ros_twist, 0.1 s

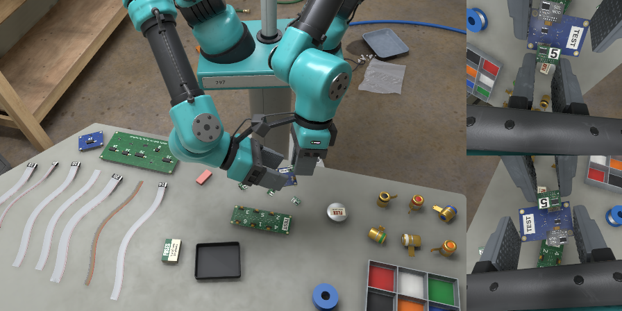R 651 13 165, 6 87 -49, 95 9 29, 59. L 650 64 184, 30 -14 -94, -95 -10 -29, 21. Camera 1104 1 817, -60 -10 -79, -5 99 -9

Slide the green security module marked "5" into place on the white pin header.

right_twist: {linear: {x: 0.000, y: 0.000, z: 0.000}, angular: {x: 0.00, y: 0.00, z: 0.00}}
right_gripper: {position: 0.049}
left_twist: {linear: {x: 0.000, y: 0.000, z: 0.000}, angular: {x: 0.00, y: 0.00, z: 0.00}}
left_gripper: {position: 0.000}
